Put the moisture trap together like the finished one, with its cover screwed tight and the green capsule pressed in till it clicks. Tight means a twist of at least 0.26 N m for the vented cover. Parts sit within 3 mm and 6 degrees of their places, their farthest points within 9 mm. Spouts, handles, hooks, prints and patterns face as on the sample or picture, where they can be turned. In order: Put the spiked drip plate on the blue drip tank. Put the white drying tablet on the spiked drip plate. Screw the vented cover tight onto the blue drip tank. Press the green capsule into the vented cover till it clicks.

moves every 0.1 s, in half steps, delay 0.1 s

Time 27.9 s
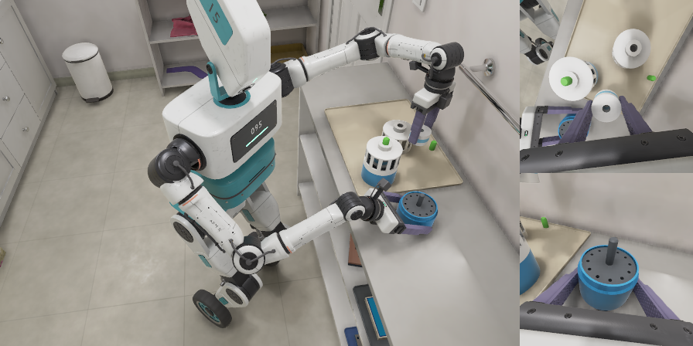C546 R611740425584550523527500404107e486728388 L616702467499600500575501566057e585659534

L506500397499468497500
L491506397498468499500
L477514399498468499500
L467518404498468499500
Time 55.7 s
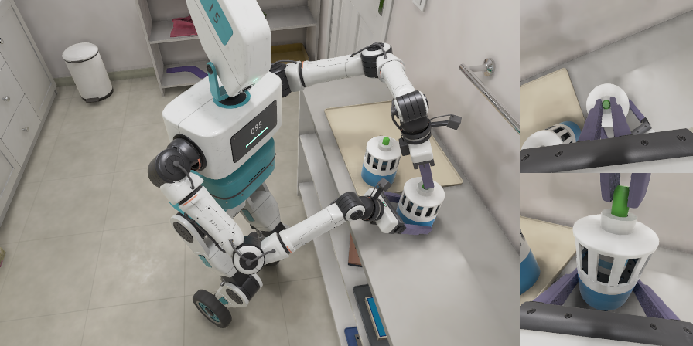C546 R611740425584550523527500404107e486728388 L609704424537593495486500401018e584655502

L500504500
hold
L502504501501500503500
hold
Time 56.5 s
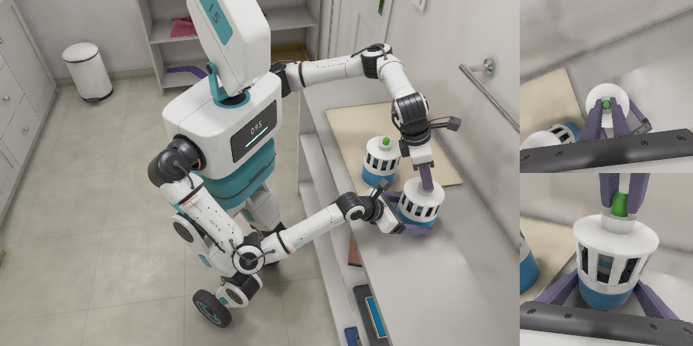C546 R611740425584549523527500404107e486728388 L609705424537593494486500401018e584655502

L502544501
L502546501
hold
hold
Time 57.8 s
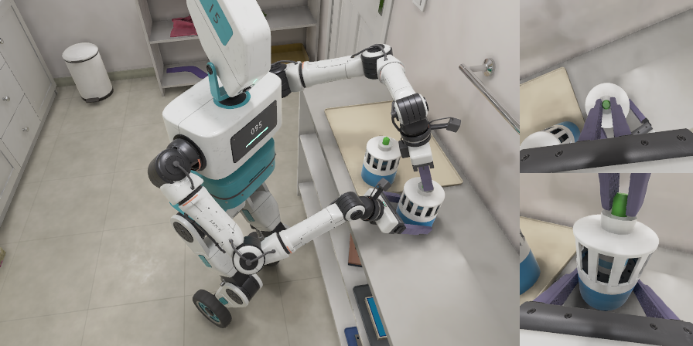C546 R611740425584550523527500404107e486728388 L609705424537593494485500401018e584656502

hold
R500502500500500500521 L500498500500500500526
hold
hold
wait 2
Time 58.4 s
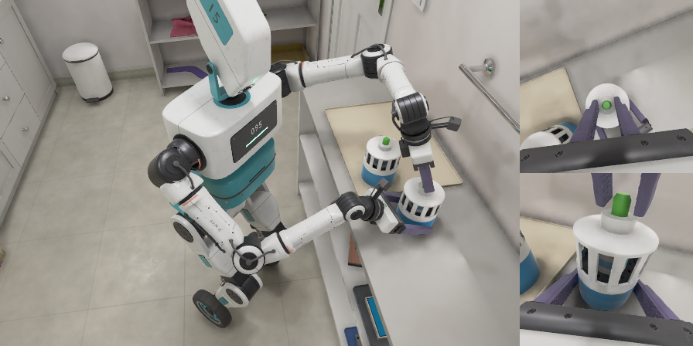C546 R611740425584549523527500404107e486728388 L609705424537593494485499401044e584655502

hold
R494498498 L500494500
R482498495 L500480500
R458496488 L496460499501500498540
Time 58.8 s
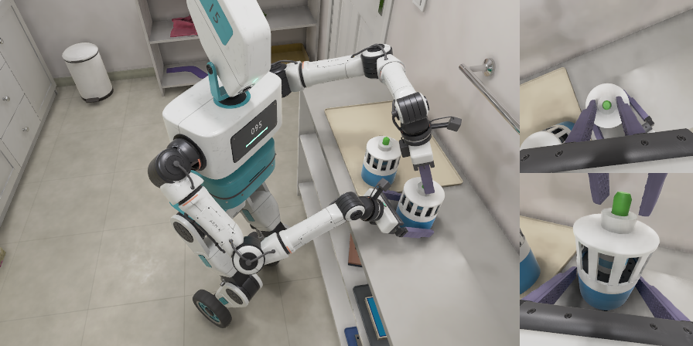C546 R610740425584550523527500404128e485728388 L609704424537593494485500401044e584655502

R430494481 L488440499501500498540
R417486476 L473432496500500500540
R416472478500500500500 L455436495500500500540
R429468483 L450452495500500500540e481462489
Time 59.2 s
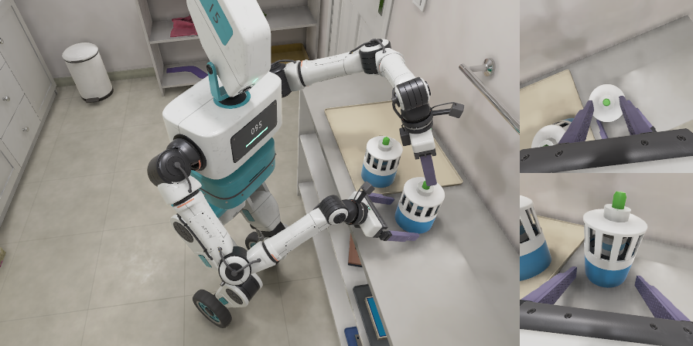C546 R597738421584550523526500404128e475733382 L607693424537593494485500401067e582650500

R453474487 L462468495500500500540e482462495
R477484491 L480484498500500500522e487472498
R492494497 L493496500
hold
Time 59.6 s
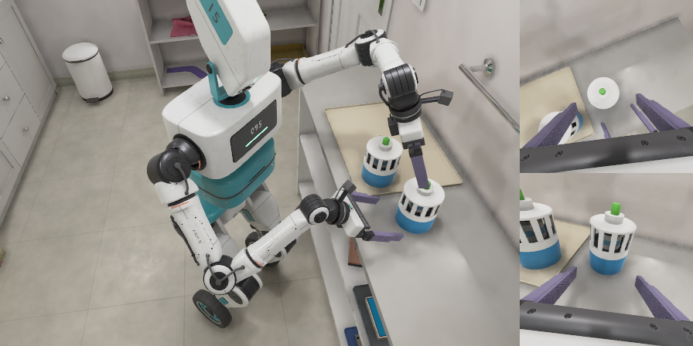C546 R586733418584550523526500404128e467733377 L598685423537593494485500401128e578642499

hold
L500500500
hold
hold
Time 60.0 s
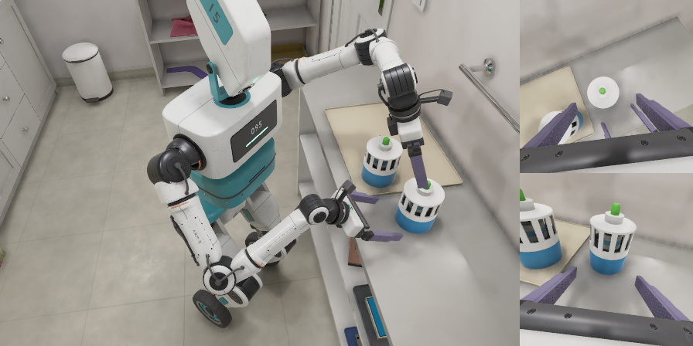C546 R586732418584550523527500404128e467733377 L598685423537593494485500401128e578642499

hold
hold
hold
hold
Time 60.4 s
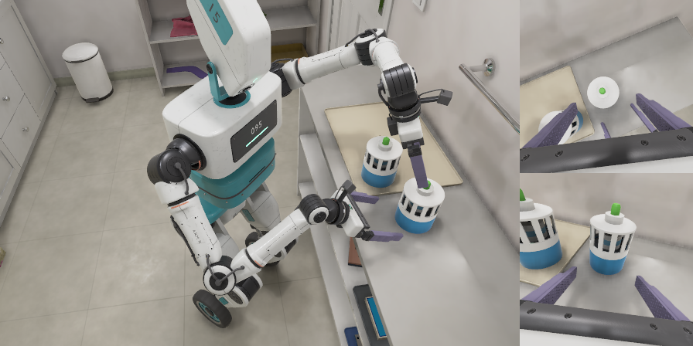C546 R586732418584550523527500404128e467733377 L598685423537593494485500401128e578642499

done
